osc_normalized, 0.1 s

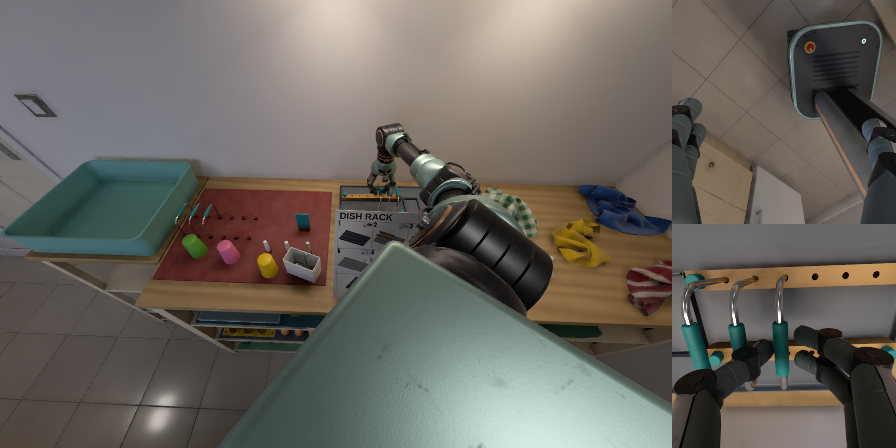R 402 -698 971, -1 -1 -100, 78 63 -1, 16, tips 0 -17 146, 12 16 146, -12 16 147. L 145 258 868, -5 -4 -100, -16 -99 4, 126, tips 0 75 145, 12 -74 147, -12 -74 147. Base. Head -50 51. Camera 100 -60 1602, 40 -48 -78, -77 -64 0

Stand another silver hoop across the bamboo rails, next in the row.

[0.000, 0.000, 0.012, 0.000, 0.000, 0.000, 0.74, 0.000, 0.000, 0.000, 0.000, 0.000, 0.000, 0.000, 0.000, 0.000, 0.000, 0.000, 0.000, 0.000, 0.000, 0.000, -1.00, 0.000, 0.000, 0.000, 0.000, 0.000, 0.000, 0.000, 0.000, 0.000, 0.000, 0.000, 0.000, 0.000, 0.000]
